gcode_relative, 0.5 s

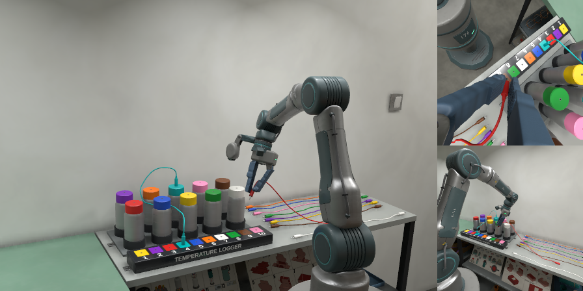R 477 -110 199, -5 39 -92, 93 34 9, 11. Base. Camera -544 979 691, 72 -66 -22, -67 -74 3

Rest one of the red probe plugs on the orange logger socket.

G91 G1 X5.2 Y87.0 Z10.3 A-19.6 B-7.4 C24.3 S0.0
